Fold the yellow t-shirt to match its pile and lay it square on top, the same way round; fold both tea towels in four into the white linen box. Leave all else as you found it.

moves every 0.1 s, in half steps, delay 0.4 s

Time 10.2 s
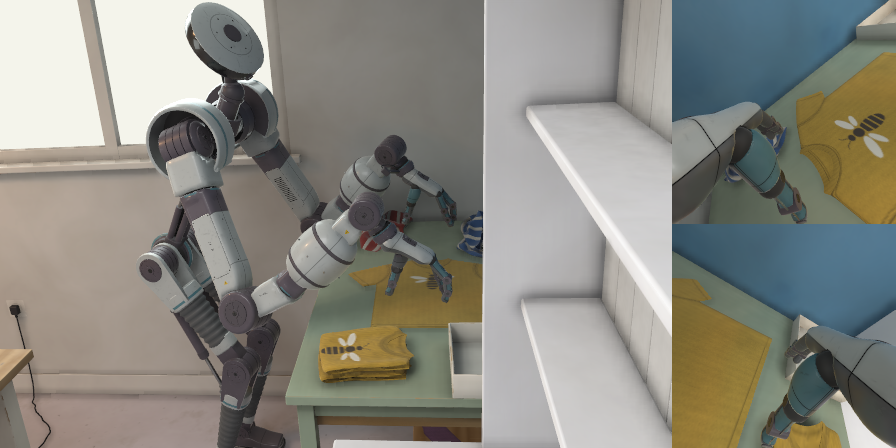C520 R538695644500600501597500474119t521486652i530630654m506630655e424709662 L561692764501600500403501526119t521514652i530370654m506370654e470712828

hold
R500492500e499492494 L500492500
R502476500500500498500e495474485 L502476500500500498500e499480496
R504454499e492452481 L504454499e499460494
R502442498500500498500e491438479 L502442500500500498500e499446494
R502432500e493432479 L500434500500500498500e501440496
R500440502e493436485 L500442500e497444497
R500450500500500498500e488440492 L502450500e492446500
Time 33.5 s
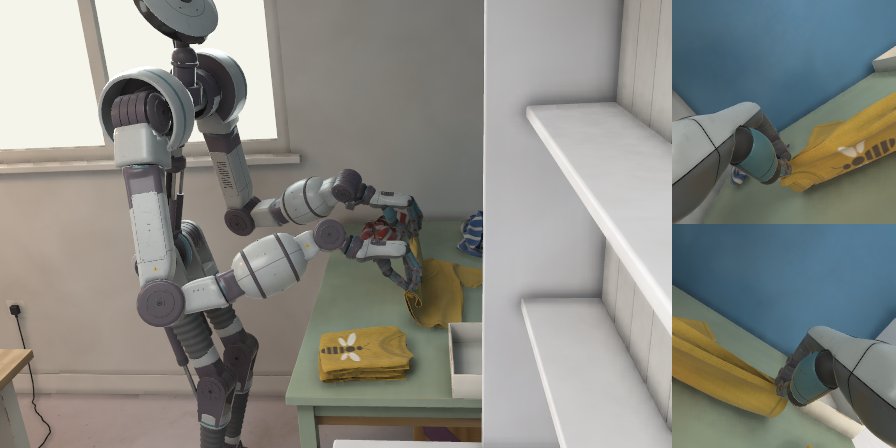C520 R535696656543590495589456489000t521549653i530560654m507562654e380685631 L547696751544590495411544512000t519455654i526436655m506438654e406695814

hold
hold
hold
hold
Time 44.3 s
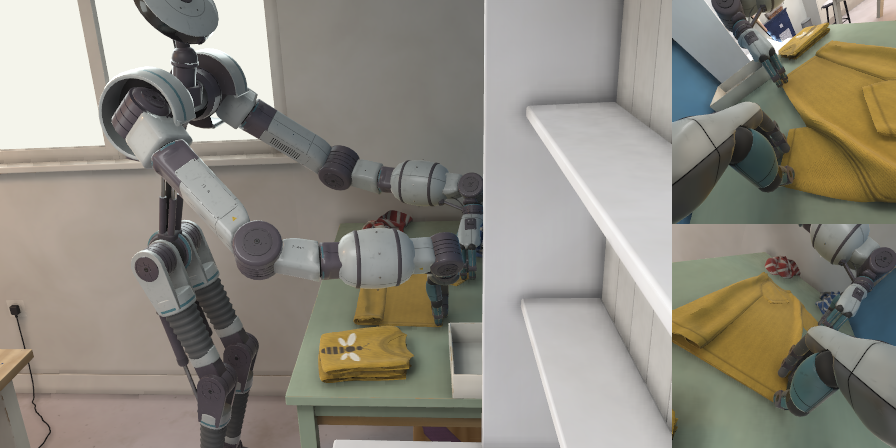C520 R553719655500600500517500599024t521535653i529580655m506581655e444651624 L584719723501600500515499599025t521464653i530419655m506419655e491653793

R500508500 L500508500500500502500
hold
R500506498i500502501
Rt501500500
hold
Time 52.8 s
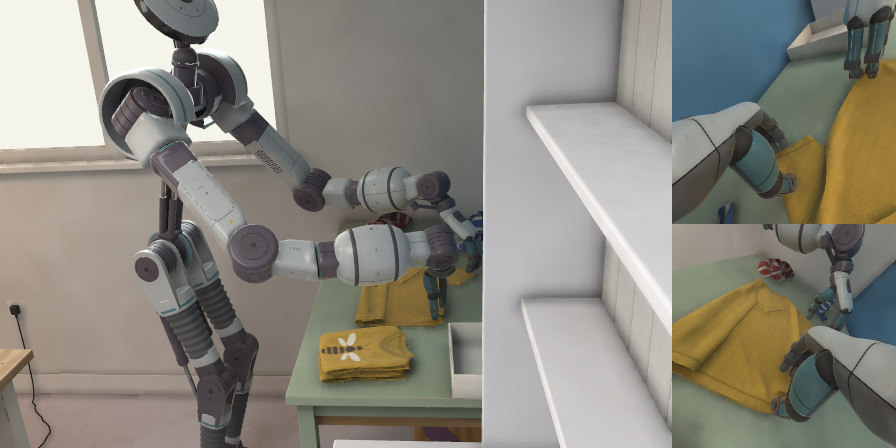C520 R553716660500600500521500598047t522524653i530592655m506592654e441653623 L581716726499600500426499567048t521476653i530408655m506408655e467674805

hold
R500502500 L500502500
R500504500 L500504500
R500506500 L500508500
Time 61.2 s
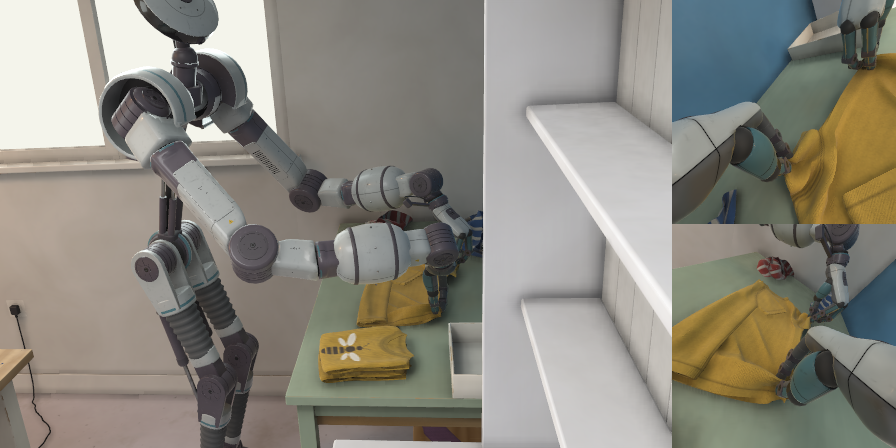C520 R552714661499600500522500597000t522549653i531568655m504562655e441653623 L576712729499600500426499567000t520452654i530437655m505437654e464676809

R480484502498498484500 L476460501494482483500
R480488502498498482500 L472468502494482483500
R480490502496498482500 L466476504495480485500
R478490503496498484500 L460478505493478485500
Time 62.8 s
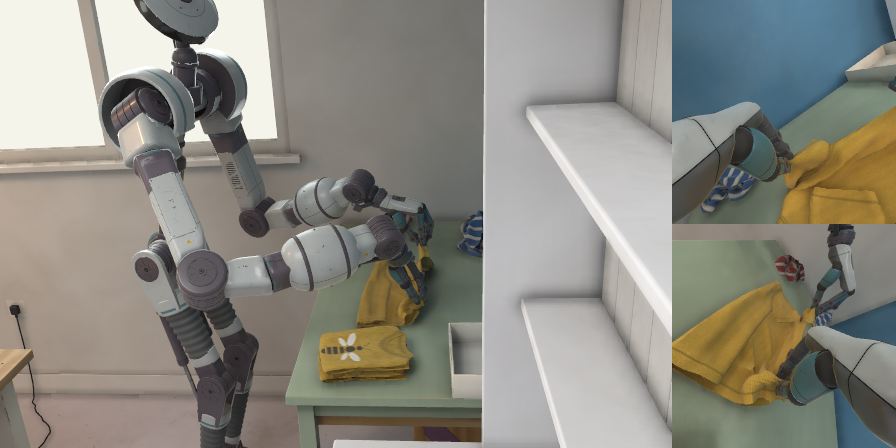C520 R539708663540591491519501598000t522549653i531568655m504562655e409663608 L550697733540591491411541518000t519452654i530437655m505437654e414696808

R478512503497498486500 L462532506489482486500e434502500
R477518505497498486500 L462540506489484488500m502509495e439500502
R482514504497498486500 L468540503490486490500e452498507
R484514504498498490500 L474538504492488492500e468496511
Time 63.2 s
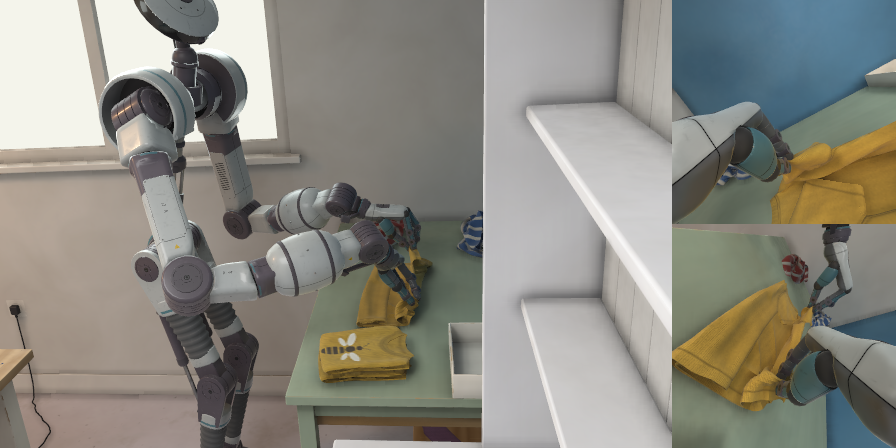C520 R535709664550586489518502598000t522549653i531568655m504562655e400665606 L541701734550586489414550502000t519452654i530437655m505437654e401697809

R488512503498500492500 L480532504492492494500e477496509
R492512502499500494500 L486528503495494495500e483498506
R494506501 L492516502e492500502
Le498500500
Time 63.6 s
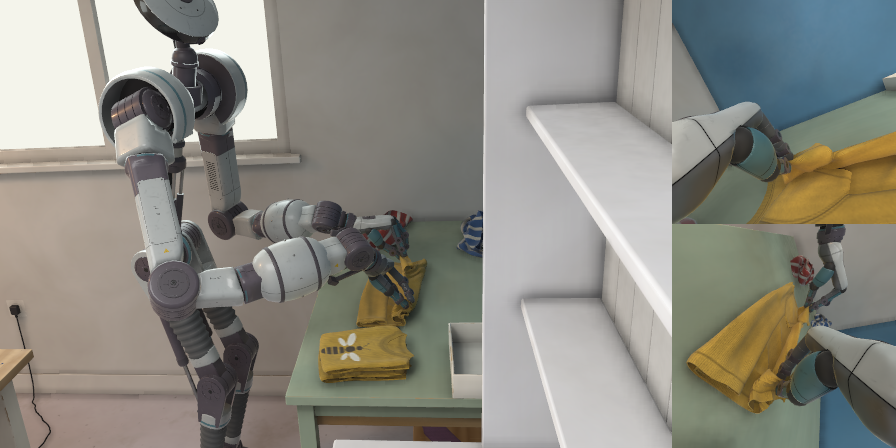C520 R531712665558581488516503599000t522549653i531568655m504561654e393666606 L534708735558581488418557488000t519452654i531438655m506436655e391696811

hold
hold
hold
hold
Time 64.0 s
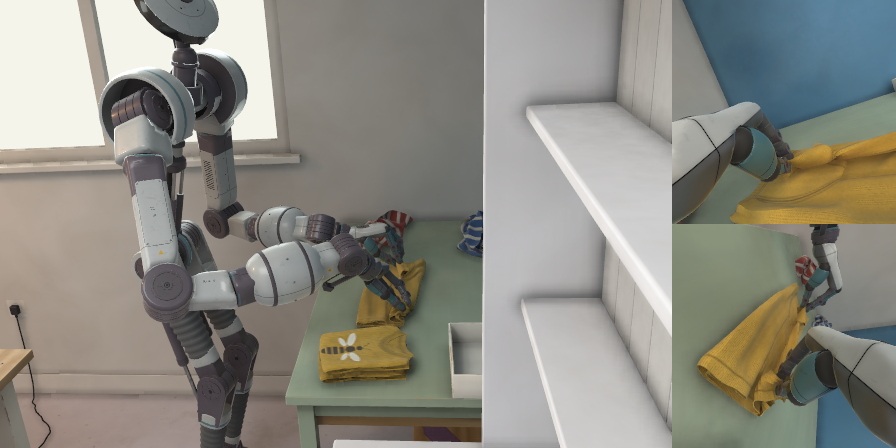C520 R529714665560579488516503599000t522549653i531568655m504561654e391667606 L532712736560579487421558483000t519452654i531438655m506436655e388696812

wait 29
R505492497498500492500 L502498500
R513482495496500484500 L502496500
R517476492495500479500 L504494499
R521476491494500473500 L504494499
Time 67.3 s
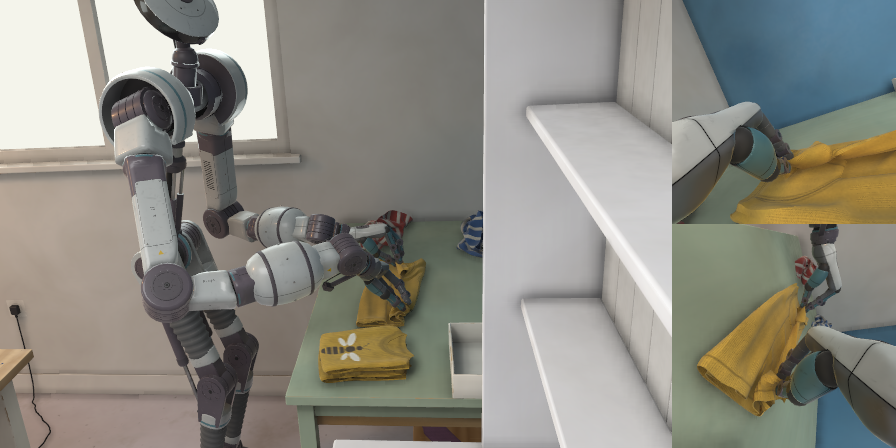C520 R529714665560579488516503599000t522549653i531568655m504561654e391667606 L532712736560579488420558484000t519452653i531438655m506436655e388696812

R521482491493500469500 L506494501
R519486492493500469500 L506496501
R517490492495500468500 L506496499
R515494493495500468500 L504496499
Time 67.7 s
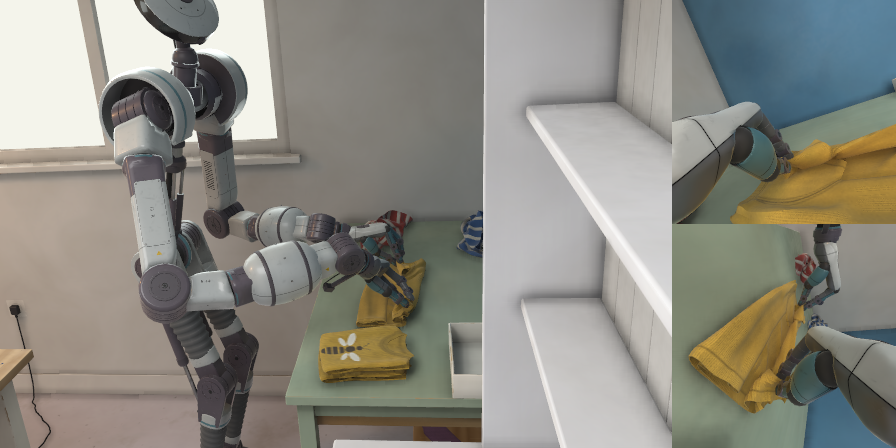C520 R533710664569571486517504599000t522549653i531568655m504561654e388667605 L533711735560579487421558484000t519452653i531438655m506436655e389696812

R511500493493500469500 L504498499
R511500493494500473500 L504496499
R507502496495500479500
R505502497498500482500
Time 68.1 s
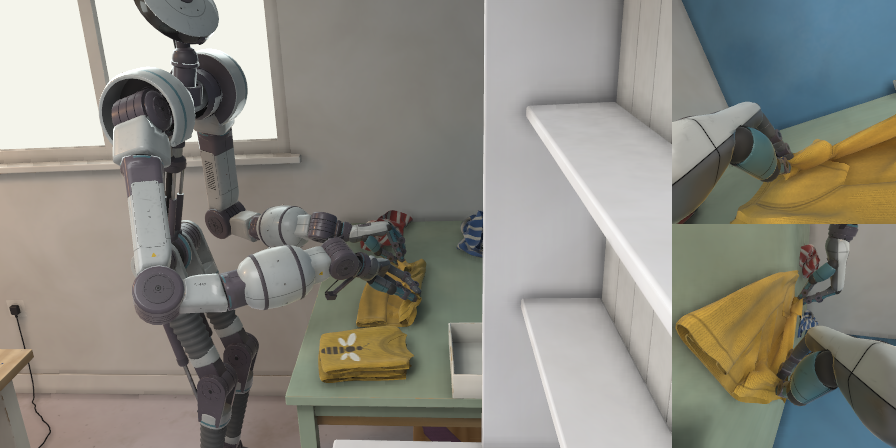C520 R537706662583553483518504598000t522549653i531568655m504561654e384669606 L534710735560579487420558484000t519452653i531438655m506436655e390696811

hold
hold
hold
hold
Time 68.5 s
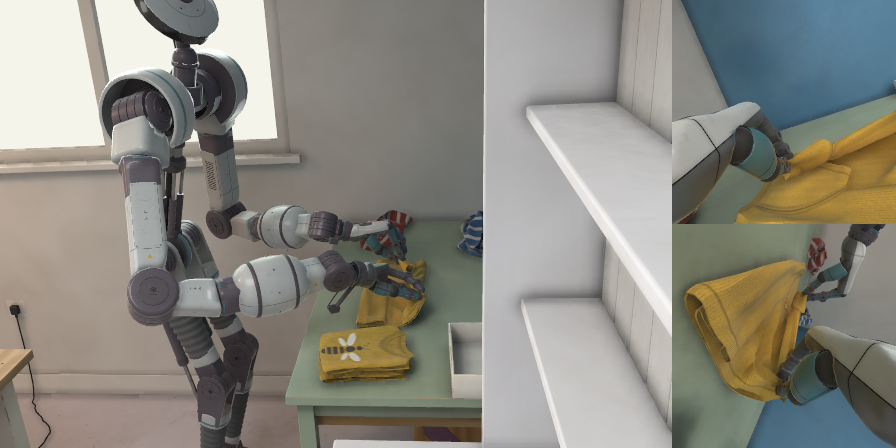C520 R540705661591537481519505598000t523549653i531568655m504561654e382669606 L534710735560579488420558483000t519452653i531438655m506436655e391697811

hold
hold
hold
hold
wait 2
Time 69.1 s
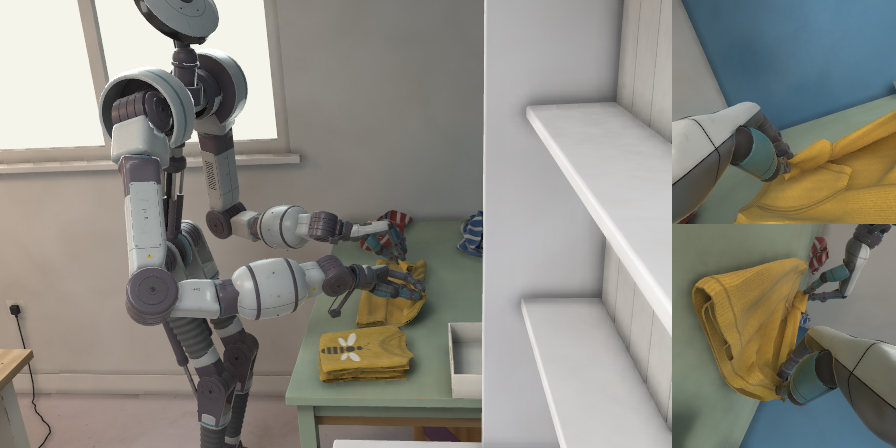C520 R540705661592535481519505598000t523549653i531568655m504561654e382668605 L534710735560579488420558483000t519452653i531438655m506436655e391697811

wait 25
R500508500
R498518500
R494524501498500500500
R490524502
R483522508
R477518509
R476512510
R477508507e475508508
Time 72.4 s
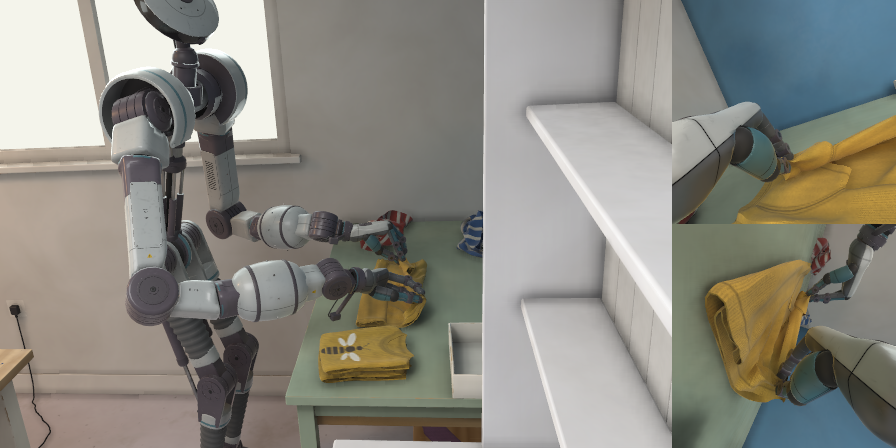C520 R539709661592535481519505598000t523549653i531568655m504561654e381669606 L534710735560579488420558483000t519452653i531438655m506436655e391697811

R480504504e479508507
R484502504e483506506
Re490504502
L502498500
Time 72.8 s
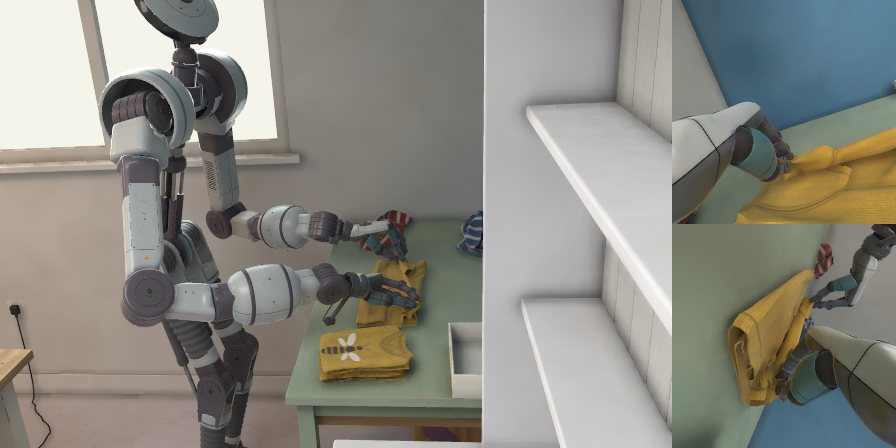C520 R534712663592535481519506598000t523549653i531568655m504561654e377670607 L534710735560579488420558484000t519452653i531438655m506436655e391696811

hold
R500500500
hold
hold
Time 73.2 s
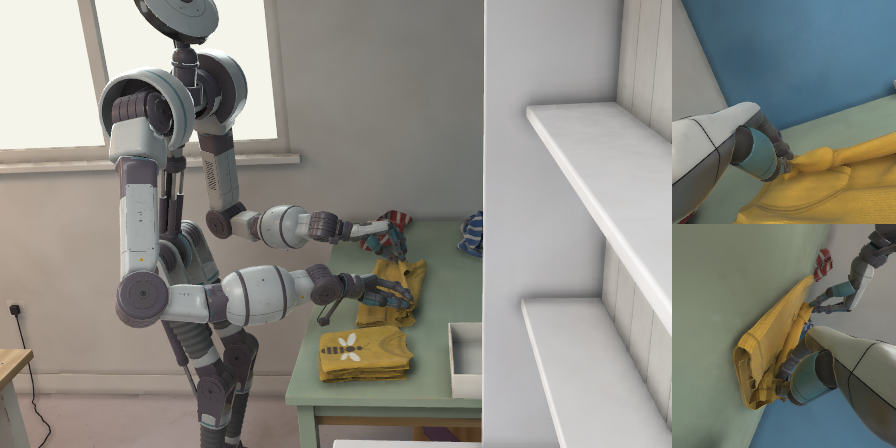C520 R532713664592534481519506598000t523549653i531568655m504561654e375671608 L534710735560579488421558484000t519452653i531438655m506436655e391697811

hold
hold
hold
hold
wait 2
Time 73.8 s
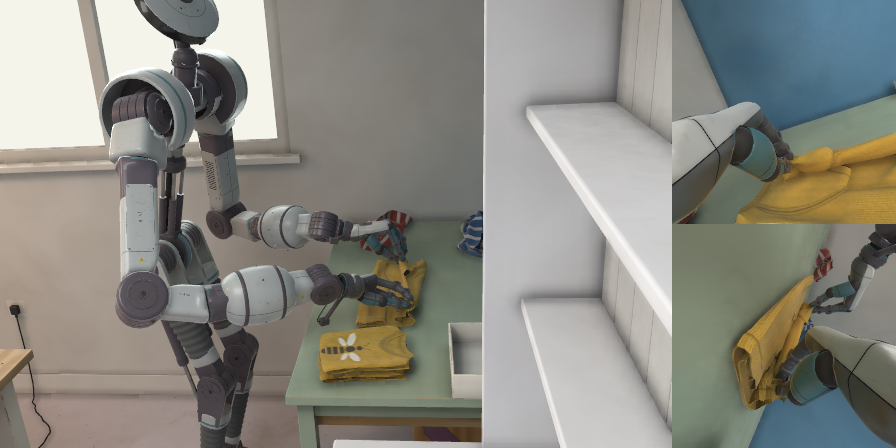C520 R532713664592535481519506598000t523549653i531568655m504561654e375671608 L534710735560579488421558484000t519452653i531438655m506436655e391697811

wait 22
R492500502 L498502500
R484500502 L494504501
R476500503 L492506502
R474498504502500498500 L492504500
R476498503 L492504500498500500500
R478500503 L494506499
R482498504 L494506501
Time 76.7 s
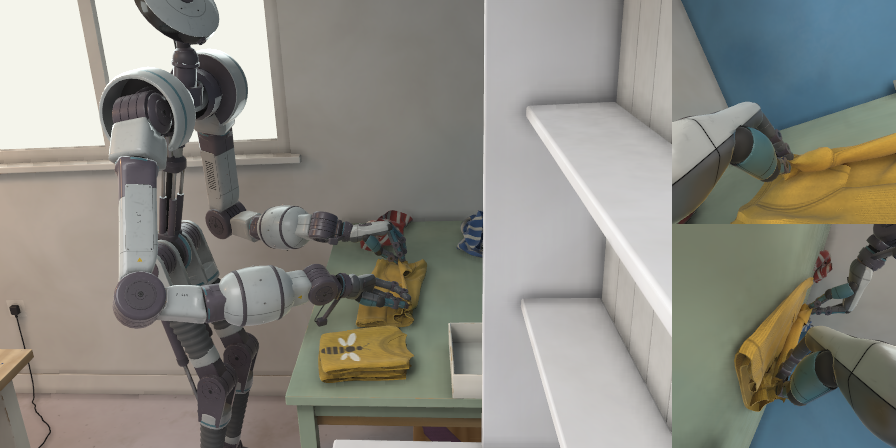C520 R529713664592535481519506598000t523549653i531568655m505561654e372671608 L533711735560579488420558484000t519452653i531438655m506436655e390697811

R486500503
R492500502
hold
hold
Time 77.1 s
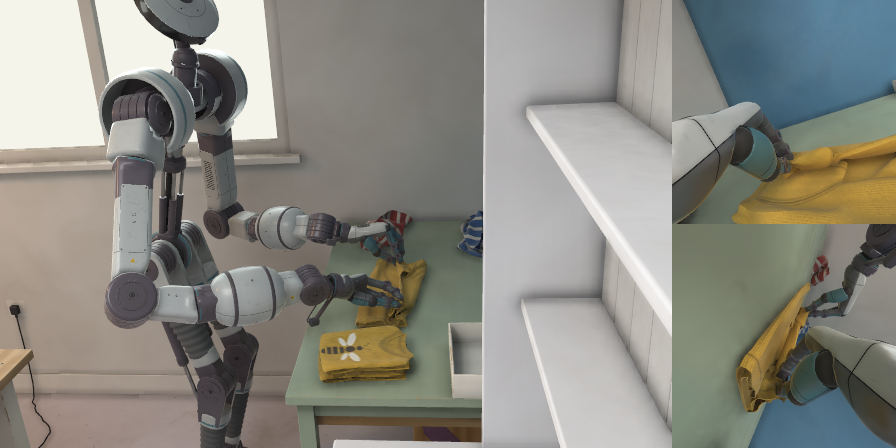C520 R524713665592534481518505598000t523549653i531568655m504561654e367671608 L532712735560579487420558483000t519452653i531438655m506436655e388696811

hold
hold
hold
Rt502524490i498485493m502495496 Lt506474489i498515493m500505496
Rt500504497i499501498m501509500 Lt504494497i499497499m499492499
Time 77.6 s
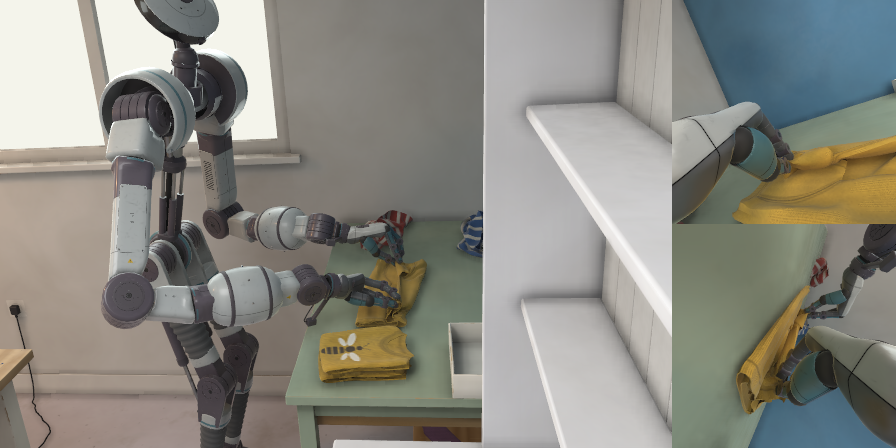C520 R523713665592534481519505598000t523549653i531568655m504561654e366671608 L532712735560579487420558483000t519452653i531438655m506436655e388696811

Rt499485500i499517500m500525502 Lt503515500i500481500m500483500
Rt499479500i500518500m501519500 Lt503521501i500480501m500486500
Rt499478501i500517500m501517499 Lt502523501i500480500m500484501
Rt500490500i500506500m501507499 Lt500510500i500490499m500491500
Rm500503500 Lt500502500i500497499m500495500
hold
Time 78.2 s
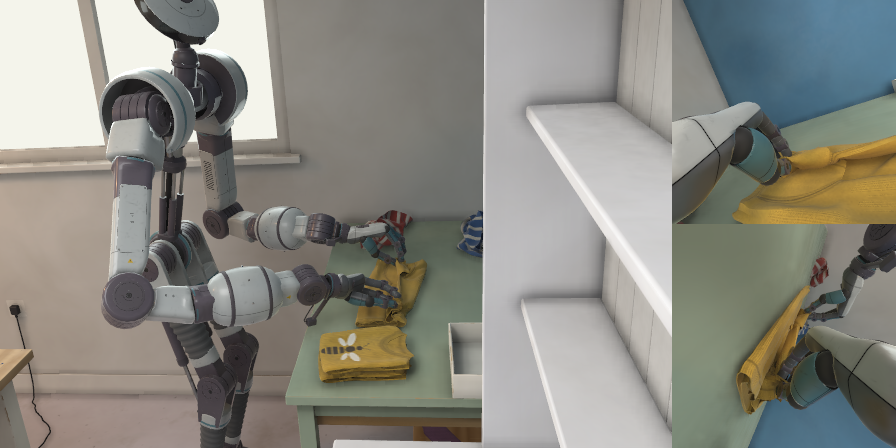C520 R523713665592534481519505598022t522539653i530581654m505581655e366671608 L532712735560579487420558483020t521462653i530422655m506421654e388696811

Rt500501500i500499500
hold
hold
hold
hold
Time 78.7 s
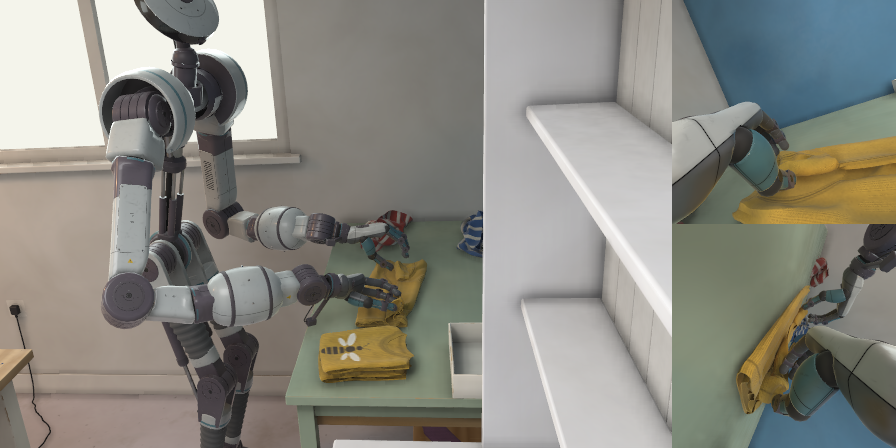C520 R523713665592534481519505598037t522529653i530587654m506587654e366671608 L532712735560579487420558483038t521471653i530413655m506413654e388696811

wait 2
L498500500
R489496498501500504500 L488496501502500500500e496496509
R474488496502500510500e474500504 L474490504504502499500
R467476489506502517500e469498501 L471478507507508503500
R467468483510504524500e476494495 L473470506510514508500
R475458473512506528500 L483462506511516514500
R481456469513508530500 L490460508514518517500
R484454465515508531500 L494458512514520517500
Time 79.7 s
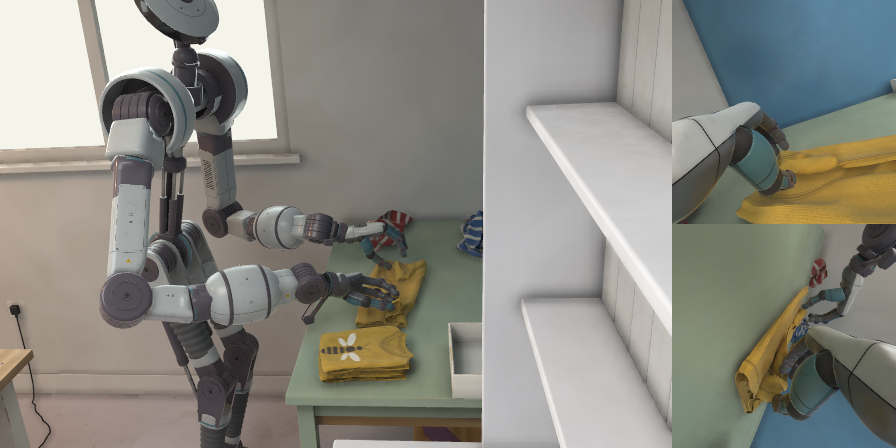C520 R520711664590538481518504598037t522529653i530587654m506587654e362671608 L529710736560579488420558485038t521471653i530413655m506413654e387695816

R485448462515508531500 L497454515512520518500
R487444460515506529500 L500452516512518518500
R489446461514506528500 L500452518512518516500e577470559
R493450461512506524500 L502454518511516514500e572468554
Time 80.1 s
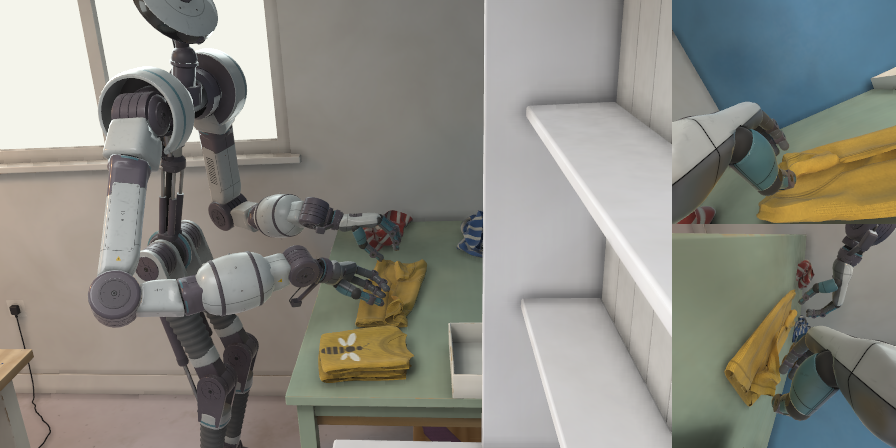C520 R514704659580557482522500597037t522529653i530587654m506587654e361667604 L525703738551585489414552500038t521471654i530413655m506413654e396692828

R494454464509506523500e519472473 L504458518509514512500e565470543
R495458470508504519500 L505462515507510511500
R497472476507504515500 L503476514506508509500
R499482486 L504482507
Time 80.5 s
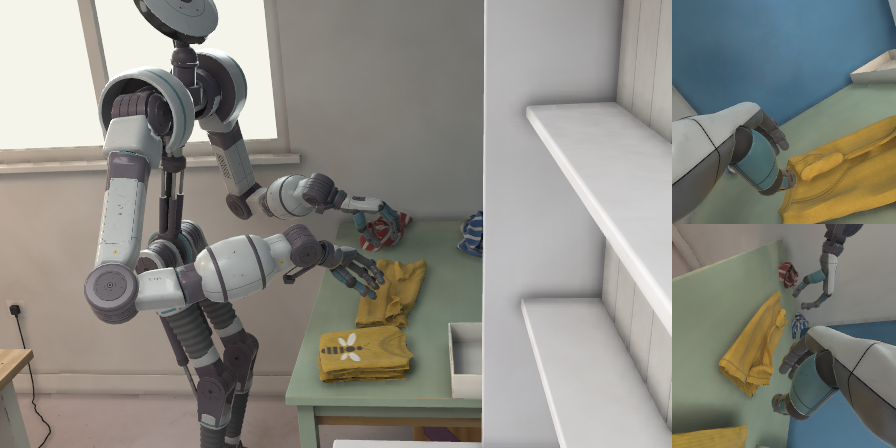C520 R510693652566574486528494596037t522529653i530587654m506587654e365659596 L524693742541591491410542516038t521471653i530413655m506413654e411686840

R499494494
hold
L500498500
hold
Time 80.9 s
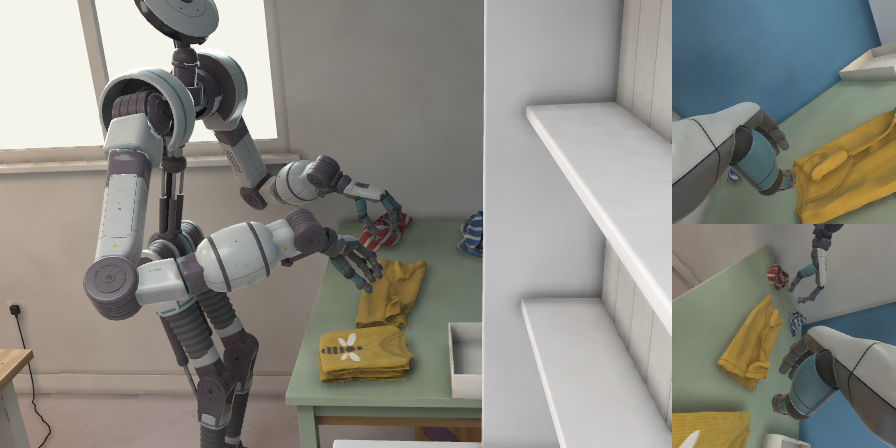C520 R509685646557581488531492595037t522529653i530587654m506587654e367655592 L525687745534594493409535524038t521471653i530413655m506413654e419682845

hold
hold
L502500502
hold
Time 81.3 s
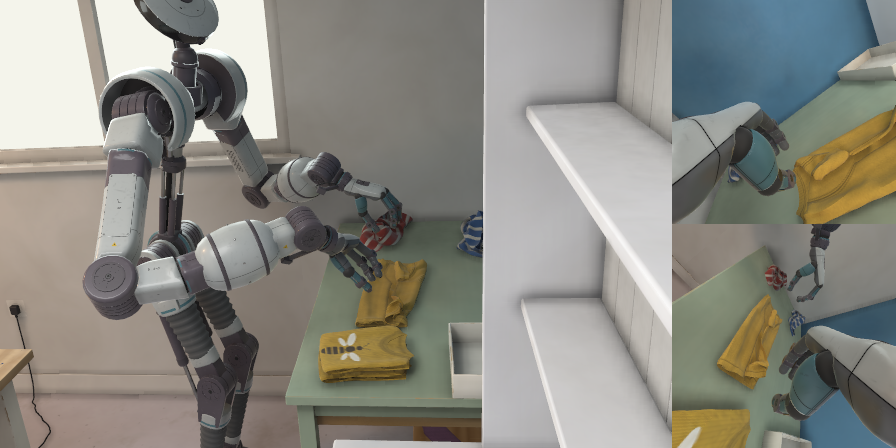C520 R509685646557582488531492595037t522529653i530587654m506587654e367655592 L525686745534594493409534524038t521471653i530413655m506413654e419682845

hold
R513500503502500510500 L509500494500500502500t500497500i500501500
R526500506502498518500t500503500i500497500m500496500 L520502489501500504500t500494500i500504500m500504500
R541506507503498524500t500507500i500493500m500493500 L529508485501500506500t500493500i500505500m500505500
R544512506505498530500t500509500i500490500m500490500 L533512482500502508500t500494500i500505500
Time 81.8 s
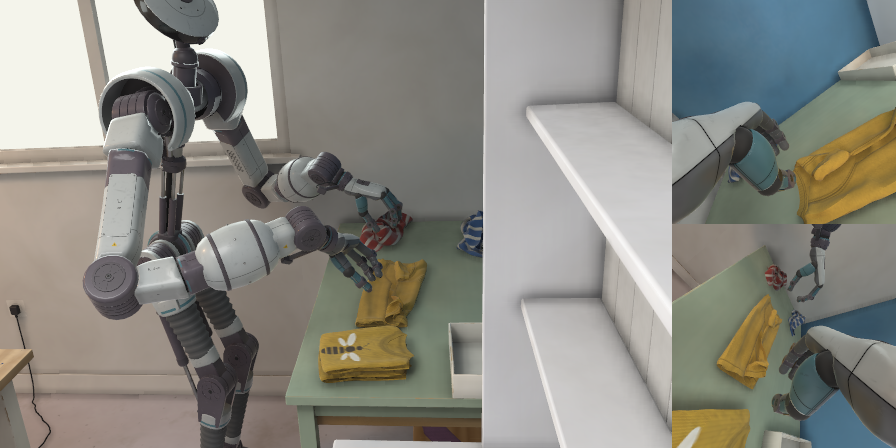C520 R509685646557582488531492595037t522529653i530587654m506587654e367655592 L525686745534594493409534524038t521471653i530413655m506413654e419682845

R547516510505498532500t500505500i500495500m500495500 L532516478500502508500t500495500i500505500m500505500
R547518510505498532500i500495500m500496500 L532518478500500508500t500495500i500505500m500505500
R546524512505498532500t500502500 L532524478502500508500t500495500i500505500m500505500
R546526512505498532500t500503500i500498500 L532524478501500506500t500495500i500505500m500505500
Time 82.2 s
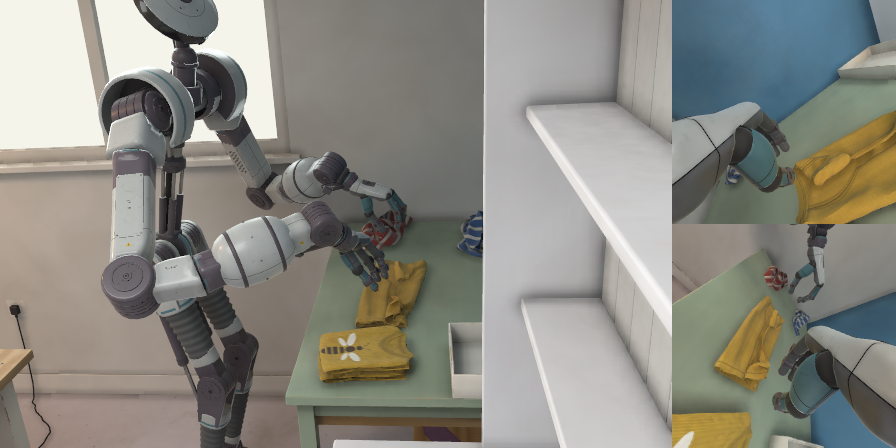C520 R515687647543590492531494595024t522535653i530580655m506580654e382656594 L530688742530595494408530524026t521464654i530418655m506417654e425682841

R546530514505498532500t500505499i500496499m500498499 L532528476499500506500t500495500i500505500m500505500
R547534516505498532500t499500500i501500500m500499500 L531534475500500508500t500495500i500505500m500505500e527502475
R549536516502496528500t500501500i500499500 L533536474500500508500t500495500i500505500m500505500
R547540518501496522500t501507498i500496498m500498499 L535540474502498508500t500495500i500506500m500505500
